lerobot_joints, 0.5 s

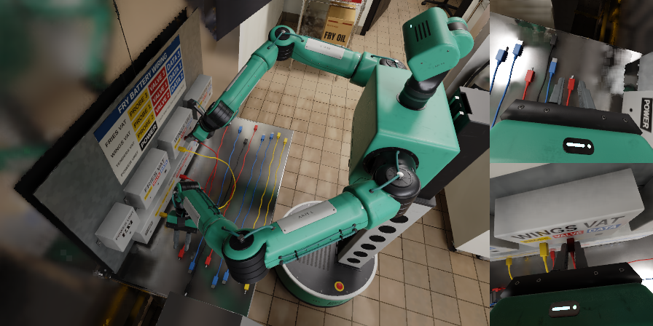R joints 96 8 -109 81 -122 65 -93, 734 44 209, 62 0 -79, -1 -100 0, 14. L joints 82 40 -111 82 63 -92 143, 631 413 59, -5 61 -79, 100 7 -1, 28. Torso joints 641. Base. Camera 365 726 1043, 12 -60 -79, -96 -27 5
{"right_j1.pos": 95.8, "right_j2.pos": 7.8, "right_j3.pos": -109.5, "right_j4.pos": 81.4, "right_j5.pos": -121.7, "right_j6.pos": 64.8, "right_j7.pos": -93.0, "right_grip.pos": 13, "left_j1.pos": 81.7, "left_j2.pos": 40.5, "left_j3.pos": -111.3, "left_j4.pos": 81.6, "left_j5.pos": 62.6, "left_j6.pos": -91.9, "left_j7.pos": 142.6, "left_grip.pos": 25, "t1.pos": 641.0, "forward.pos": 0.0, "left.pos": 0.0, "turn_left.pos": 0.0}

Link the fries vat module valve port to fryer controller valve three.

{"right_j1.pos": 96.0, "right_j2.pos": 8.0, "right_j3.pos": -109.4, "right_j4.pos": 82.1, "right_j5.pos": -121.7, "right_j6.pos": 65.2, "right_j7.pos": -92.7, "right_grip.pos": 25, "left_j1.pos": 81.7, "left_j2.pos": 40.5, "left_j3.pos": -111.3, "left_j4.pos": 81.6, "left_j5.pos": 62.6, "left_j6.pos": -91.9, "left_j7.pos": 142.6, "left_grip.pos": 25, "t1.pos": 641.0, "forward.pos": 0.0, "left.pos": 0.0, "turn_left.pos": 0.0}
